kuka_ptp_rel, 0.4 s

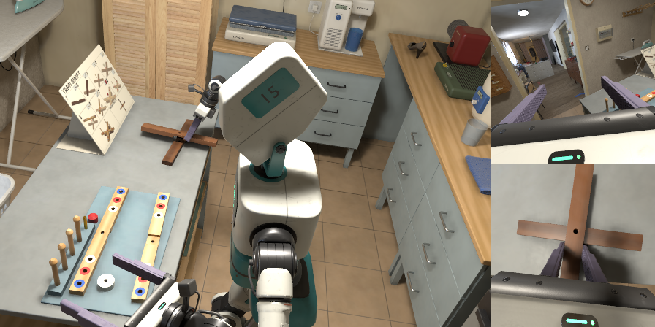R joints 94 113 -97 96 -82 68 -6, 322 -623 50, 36 6 -93, -19 -97 -14, 39. L joints -6 56 64 123 -77 69 -16, 417 404 406, 90 -43 -7, -44 -89 -10, 128. Torso joints 352. Base. Camera 223 953 1151, -7 -79 -61, -99 -1 13

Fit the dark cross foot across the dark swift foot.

R: PTP_REL {A1 -0.38, A2 -0.09, A3 -1.32, A4 0.14, A5 -0.21, A6 -2.01, A7 -0.08}
R: GRIP(0.5)
